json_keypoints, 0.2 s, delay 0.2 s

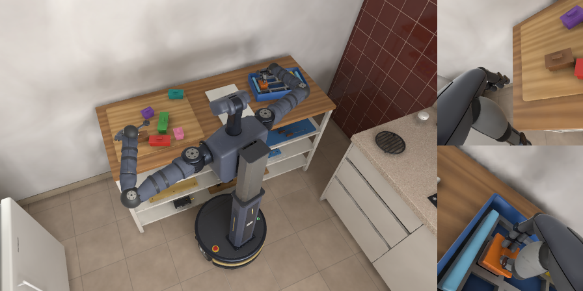R 516 -646 86, 0 -4 -100, 93 -37 1, 12, tips 15 34 124, 24 61 125, 6 61 125, -10 43 56, -22 42 50. L 418 413 242, 0 0 -100, -99 -15 0, 96, tips 15 12 123, 21 -106 124, 4 -106 125, -13 -107 122, -28 -104 102. Base. Camera -690 633 1572, 49 -36 -79, -58 -81 1
{"right": {"points": [516.5, -641.6, 205.9, 501.3, -640.6, 85.8, 530.8, -652.2, 86.2], "thumb": [15.3, 34.2, 123.9], "index": [24.0, 61.1, 125.0], "middle": [6.4, 60.8, 124.9], "ring": [-9.9, 42.9, 55.7], "little": [-21.9, 41.9, 50.4]}, "left": {"points": [418.0, 413.0, 362.5, 361.0, 404.6, 242.3, 475.7, 422.0, 242.6], "thumb": [15.1, 12.0, 123.1], "index": [21.1, -105.7, 124.2], "middle": [4.0, -106.2, 125.3], "ring": [-12.6, -106.9, 121.5], "little": [-28.2, -104.4, 102.2]}, "base": [0.0, 0.0, 0.000]}

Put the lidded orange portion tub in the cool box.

{"right": {"points": [516.5, -641.8, 188.1, 506.9, -642.9, 68.1, 525.5, -650.2, 68.3], "thumb": [16.1, 42.5, 120.6], "index": [22.7, 56.7, 123.4], "middle": [6.0, 56.1, 123.1], "ring": [-10.0, 43.1, 55.4], "little": [-21.6, 41.9, 50.4]}, "left": {"points": [417.8, 413.4, 362.4, 360.8, 405.0, 242.2, 475.4, 422.4, 242.5]}, "base": [0.0, 0.0, -0.001]}
